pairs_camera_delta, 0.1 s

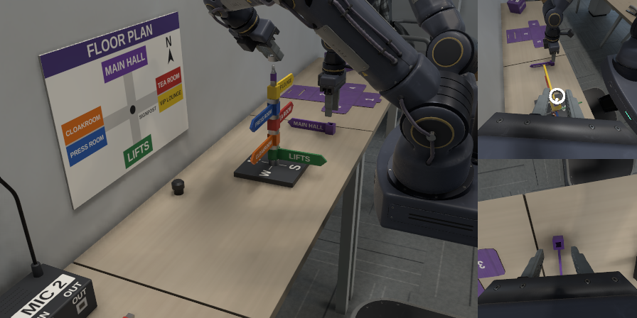R 294 -157 1532, 4 90 44, -48 40 -78, 52. L 86 -263 1210, 54 40 74, 69 30 -66, 29. Base. Camera 1381, -4 -90 -44

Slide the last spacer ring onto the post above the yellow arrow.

R: position x=+0 y=+0 z=+0 | L: position x=+0 y=+4 z=+2 grip=-29 | base forward=+0 left=+0 turn_left=+0.0
